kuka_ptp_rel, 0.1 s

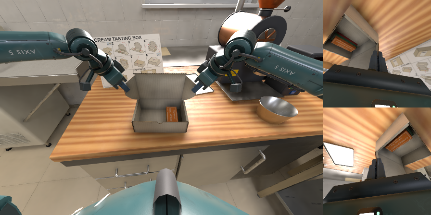R joints 89 44 -76 104 -98 76 9, 527 -123 166, 38 30 -88, -76 64 -11, 2. L joints 119 48 -114 106 -83 57 8, 523 162 166, 39 -27 -88, 73 67 12, 2. Torso joints 390. Base. Head 2 42. Camera 113 3 439, 74 2 -68, 3 -100 0

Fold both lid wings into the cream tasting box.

R: PTP_REL {A1 0.21, A2 -0.53, A3 -0.42, A4 1.54, A5 -2.30, A6 0.79, A7 6.28}
R: GRIP(0.3)
L: PTP_REL {A1 0.57, A2 -0.64, A3 -0.55, A4 1.48, A5 -2.63, A6 0.08, A7 7.20}
L: GRIP(0.0)
